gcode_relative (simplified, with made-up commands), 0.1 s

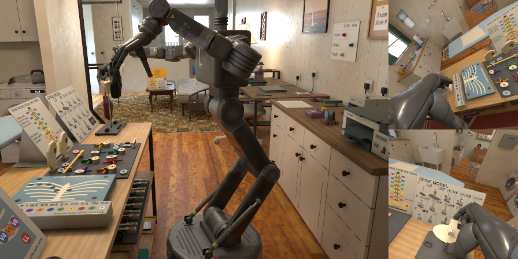R 476 -544 1058, 11 41 -90, 93 -35 -5, 35, tips 14 10 124, 15 75 125, 6 45 63, -10 43 56, -22 42 51. L 424 354 1186, 0 1 -100, -100 0 0, 96, tips 15 12 123, 21 -106 124, 4 -106 125, -13 -107 122, -28 -104 102. Base. Camera 557 1439 1297, -29 -92 -27, -95 31 -2

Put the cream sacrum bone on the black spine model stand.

T1 G91 G1 X0.1 Y-0.4 Z-24.3 A0.0 B0.0 C0.0 S19.8
